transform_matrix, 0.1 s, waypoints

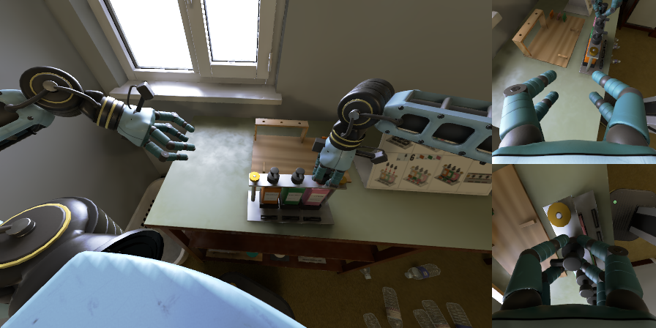R 451 -37 158, 3 -2 -100, -100 -8 -3, 10, tips 19 -14 130, 19 12 130, -19 7 129, -19 -9 129. L 329 302 251, 48 -60 -64, -78 -62 1, 49, tips 18 33 131, 19 -32 131, -19 -33 131, -19 33 131. Base. Camera 121 35 534, 57 28 -77, 44 -90 0
right matrix: 0.081 -0.996 0.027 0.451 -0.996 -0.082 -0.019 -0.037 0.021 -0.026 -0.999 0.158; gripper: 0.010; thumb: 0.019 -0.014 0.130; index: 0.019 0.012 0.130; middle: -0.019 0.007 0.129; ring: -0.019 -0.009 0.129
left matrix: 0.404 -0.782 0.476 0.329 -0.497 -0.624 -0.603 0.302 0.768 0.007 -0.640 0.251; gripper: 0.049; thumb: 0.018 0.033 0.131; index: 0.019 -0.032 0.131; middle: -0.019 -0.033 0.131; ring: -0.019 0.033 0.131
base: 0.000 0.000 0.000

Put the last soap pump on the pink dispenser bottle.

right matrix: -0.451 -0.893 0.013 0.451 -0.892 0.450 -0.030 -0.037 0.021 -0.025 -0.999 0.158; gripper: 0.000; thumb: 0.018 -0.001 0.124; index: 0.020 -0.011 0.118; middle: -0.018 -0.007 0.122; ring: -0.018 0.005 0.122
left matrix: 0.406 -0.787 0.465 0.328 -0.500 -0.616 -0.608 0.302 0.765 0.015 -0.643 0.251; gripper: 0.050; thumb: 0.018 0.033 0.130; index: 0.019 -0.034 0.130; middle: -0.019 -0.034 0.131
